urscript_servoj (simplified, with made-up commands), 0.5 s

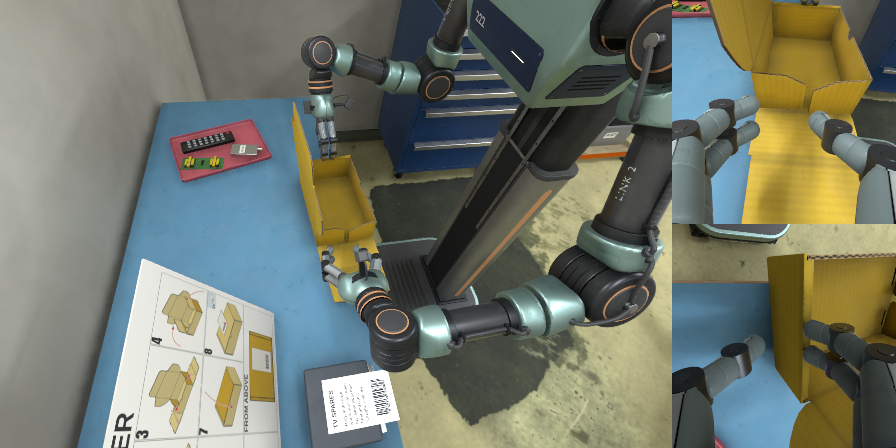R joints -2 0 111 28 -109 -86, 389 -136 76, -3 44 -90, -8 89 44, 30, tips 0 -24 145, 12 24 146, -12 23 146. L joints -6 27 90 91 -82 -3, 401 188 84, 9 -89 -44, -99 -10 0, 39, tips 0 29 146, 12 -28 147, -12 -28 147. Torso joints 783. Base. Camera 516 517 662, -15 -57 -81, -98 18 6
right: servoj([-0.0293, 0.0074, 1.9320, 0.4895, -1.9014, -1.4983])
right: rq_move(194)
right: set_thumb([0.000, -0.024, 0.145])
right: set_index([0.012, 0.024, 0.146])
right: set_middle([-0.012, 0.023, 0.146])
left: servoj([-0.1050, 0.4724, 1.5752, 1.5939, -1.4324, -0.0472])
left: rq_move(175)
left: set_thumb([0.000, 0.029, 0.146])
left: set_index([0.012, -0.028, 0.147])
left: set_middle([-0.012, -0.028, 0.147])
set_torso([0.783])
set_base([0.000, 0.000, 0.0000])

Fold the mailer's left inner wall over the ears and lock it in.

right: servoj([-0.0394, -0.0201, 1.9159, 0.4316, -1.8880, -1.5205])
right: rq_move(196)
right: set_index([0.012, 0.021, 0.148])
right: set_middle([-0.012, 0.022, 0.148])
left: servoj([-0.3326, 0.5480, 1.7579, 1.6414, -1.1811, 0.0118])
left: rq_move(206)
left: set_thumb([0.000, 0.017, 0.143])
left: set_index([0.012, -0.018, 0.144])
left: set_middle([-0.012, -0.018, 0.145])
set_base([0.000, 0.000, 0.0001])
